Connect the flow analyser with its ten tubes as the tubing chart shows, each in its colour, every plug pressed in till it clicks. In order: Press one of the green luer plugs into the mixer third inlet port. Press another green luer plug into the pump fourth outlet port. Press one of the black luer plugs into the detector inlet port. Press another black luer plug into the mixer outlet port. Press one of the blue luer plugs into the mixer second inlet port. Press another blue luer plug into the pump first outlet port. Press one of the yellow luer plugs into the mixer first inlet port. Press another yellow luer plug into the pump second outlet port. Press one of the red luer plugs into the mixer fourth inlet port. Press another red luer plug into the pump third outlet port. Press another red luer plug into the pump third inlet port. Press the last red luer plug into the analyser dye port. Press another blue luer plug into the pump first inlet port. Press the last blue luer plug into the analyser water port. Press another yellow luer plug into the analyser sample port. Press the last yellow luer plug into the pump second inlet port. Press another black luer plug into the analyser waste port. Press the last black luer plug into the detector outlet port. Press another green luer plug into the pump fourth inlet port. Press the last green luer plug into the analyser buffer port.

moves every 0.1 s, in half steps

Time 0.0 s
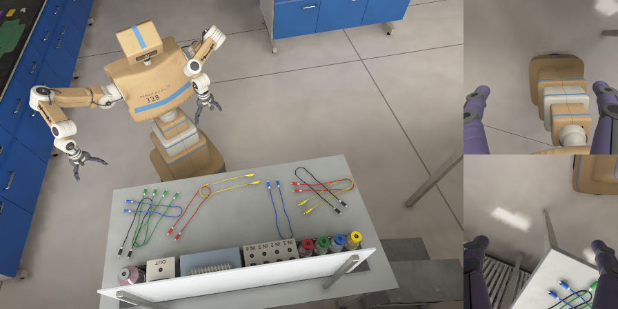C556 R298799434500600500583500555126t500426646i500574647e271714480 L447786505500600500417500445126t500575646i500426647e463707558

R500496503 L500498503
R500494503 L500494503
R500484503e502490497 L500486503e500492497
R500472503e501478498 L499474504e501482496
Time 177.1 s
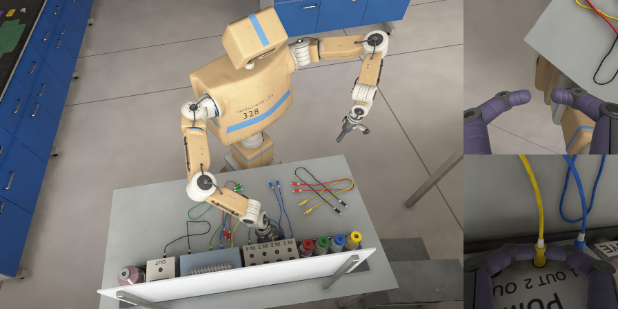C556 R522820346531595491595471513006t500488628i500510629e456723368 L610787460489599509436500424021t500519630i500481631e628690500

hold
R499498502t500509495i500484491
Rt500500499i500499500
R500498500t500498500i500501500
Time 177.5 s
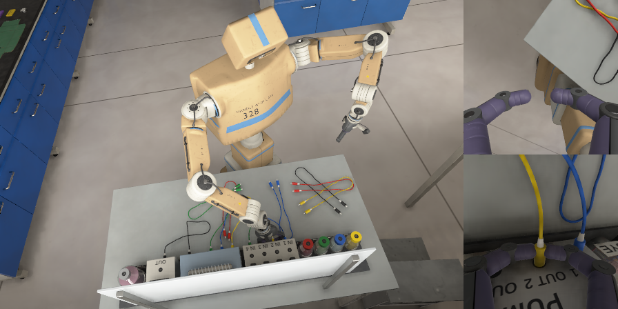C556 R522820346531595492595471514007t500487629i500511630e456723368 L610787460489599508436500424021t500519630i500481631e628690500

Rt500496500i500503500
R497498500t500494501i500507500
Rt500493501i500508500
Rt500497501i500506501
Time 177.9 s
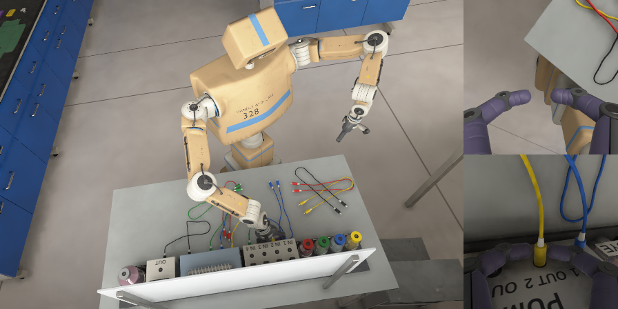C556 R522820346530595492595471514019t500481630i500517630e456724368 L610787460489599509436500424021t500519630i500481631e628690500

R499494504
R493482515i500500501
R486468527
R485460534
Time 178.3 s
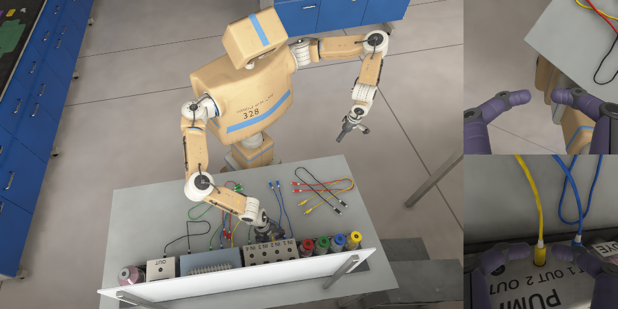C556 R521817349530595491595471514023t500480630i500519631e453722367 L610787460489599509436500424021t500519630i500481631e628690500

R491454537500498500500
R497444549499490502500e491466495
R501436562496478505500e504456495
R512440578492460507500
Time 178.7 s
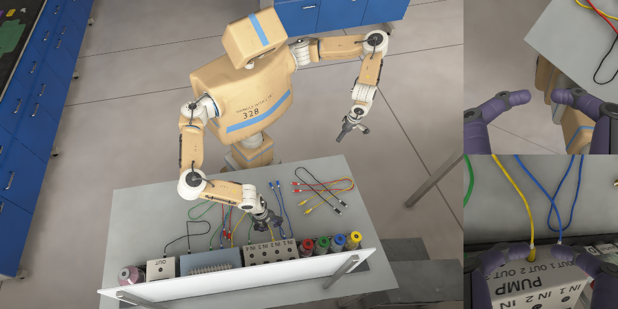C556 R520805359530595492594472522022t500480630i500519631e450714366 L610787460489599509436500424021t500519630i500481631e628690500

R524452591490444510500
R538474594488434511500
R546494590487428513500
R548504584488426511500
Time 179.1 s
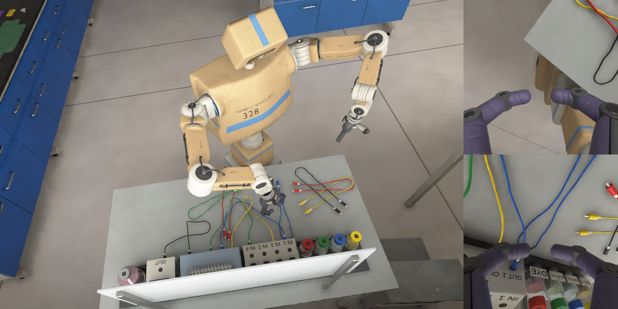C556 R527800378526597496575483564022t500480630i500519631e462709367 L610787460489599509436500424021t500519630i500481631e628690500

R546506580490426510500e588492524
R543508578489428507500e586488530
R543506575489428507500e582496535
R543506575491428505500e580500538
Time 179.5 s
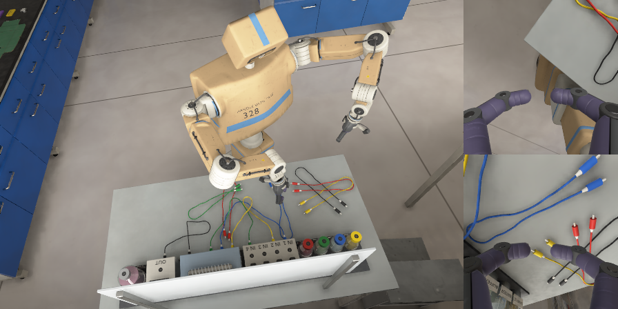C556 R537802395520598501530493595022t500480630i500519631e480708374 L610787460489599508436500424021t500519630i500481631e628690500

R543508578493426505500
R546506580493426505500
R548506584495428503500
R549508590496432502500
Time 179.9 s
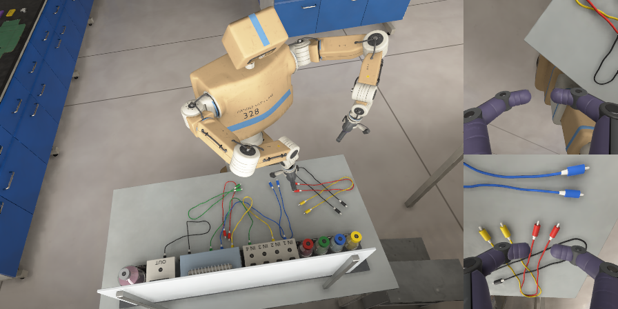C556 R548804413514599505474498597022t500480630i500519631e497708385 L610787460489599508436500424021t500519630i500481631e628690500

R549508590497440500500
R543506578497454500500
R532504559498470499500
R515502530
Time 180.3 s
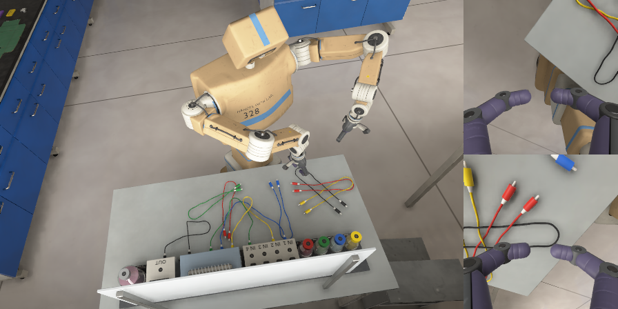C556 R557806430511599508442500582022t500480630i500519631e509709399 L610787460489599508435500424021t500519630i500481631e628690500

R503500510500496497500
hold
R496496499500500500500
hold
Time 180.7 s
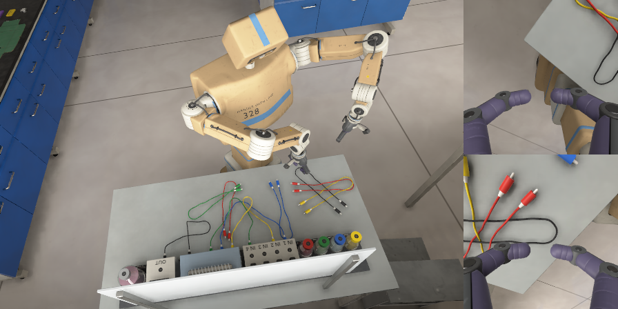C556 R558806431511599508441500581022t500480630i500519631e510709400 L610787460489599509436500424021t500519630i500481631e628690500

hold
B500500499
B496496492
B489488479
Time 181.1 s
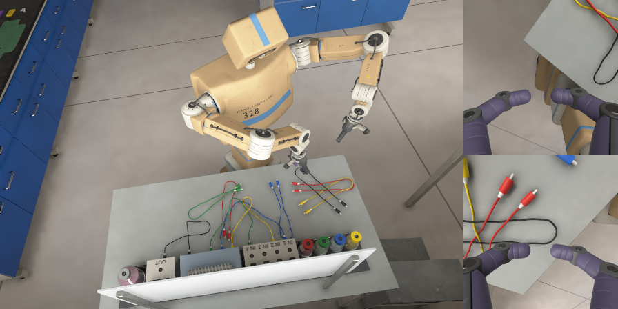C556 R557806430511599508442500581022t500480630i500519631e508709400 L610787459489599509435499424021t500519630i500481631e627690499

R493496499 B482480465
B475473453
B469467442
B465463433
